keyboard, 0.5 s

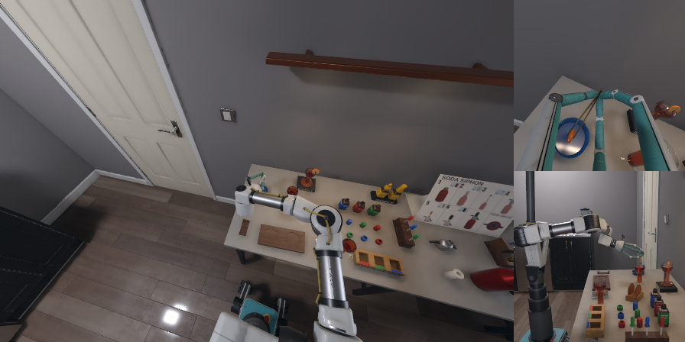R 33 827 622, 32 35 88, 94 0 -34, 2, tips 0 -10 200, 4 3 200, -6 4 200. Base. Camera 982, 0 78 62, 100 0 0

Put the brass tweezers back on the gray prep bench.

> a13 r17 w5 x2 middle -1 1 1
